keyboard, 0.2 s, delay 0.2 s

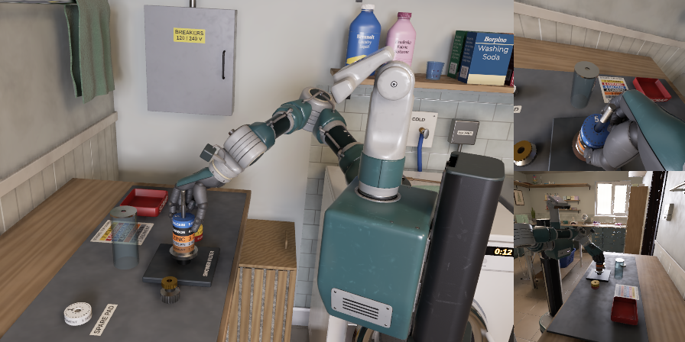R -140 458 892, -17 94 -29, -85 1 53, 28, tips 15 16 124, 15 75 125, 6 43 74, -10 40 66, -21 39 59. Base. Camera 580, 2 34 94, 100 -5 0

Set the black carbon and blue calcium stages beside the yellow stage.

> r18 x16 thumb 1 1 0 index 1 -2 -1 middle 0 0 -3 ring 0 0 -2 little 1 1 -2
